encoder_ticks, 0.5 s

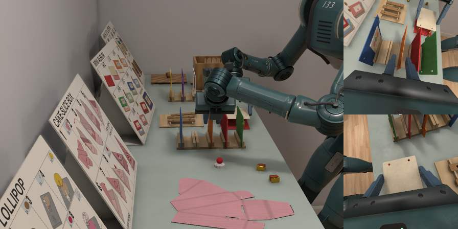R joints 21 34 -35 115 -112 78 -41, 381 -64 44, 3 64 -77, 100 -5 0, 93. L joints 36 41 -30 92 -90 84 -63, 481 169 93, 1 -70 -72, -100 1 -3, 26. Torso joints 386. Base. Camera 644 1780 597, -3 -96 -29, -100 3 -2
2287,2431,1651,3355,773,2941,1584,93,2458,2510,1702,3092,1028,3002,1328,26,386,0,0,2048

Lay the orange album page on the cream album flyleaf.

2282,2419,1637,3340,756,2925,1577,90,2448,2496,1698,3093,1010,2989,1326,26,387,0,0,2048
